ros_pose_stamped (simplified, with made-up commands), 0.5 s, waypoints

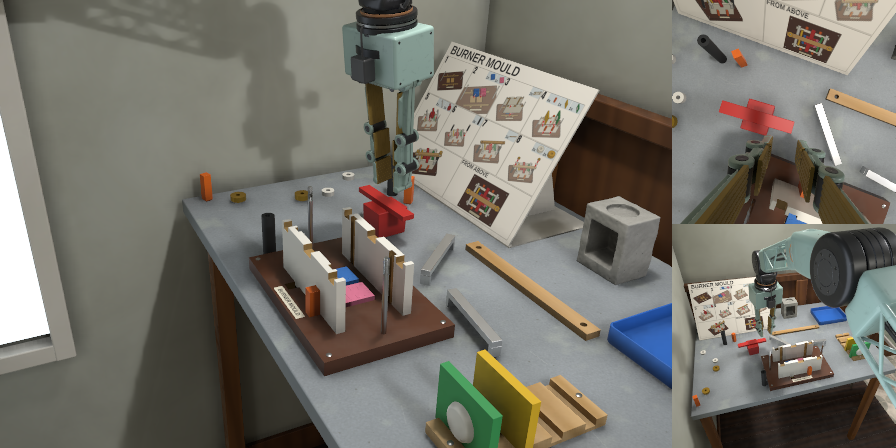R 1095 171 145, 10 3 -99, 24 -97 0, 36. Base. Camera 580 -729 571, 37 81 -45, 91 -42 0
pose: {position: {x: 1.0948, y: 0.1712, z: 0.1454}, orientation: {x: -0.991, y: -0.122, z: -0.051, w: 0.008}}
gripper: {position: 0.0358}
base: {forward: 0.0000, left: 0.0000, turn_left: 0.000}

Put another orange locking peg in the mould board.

pose: {position: {x: 1.2073, y: 0.3089, z: 0.1047}, orientation: {x: -0.916, y: -0.358, z: -0.168, w: 0.068}}
base: {forward: 0.0000, left: -0.0001, turn_left: 0.000}
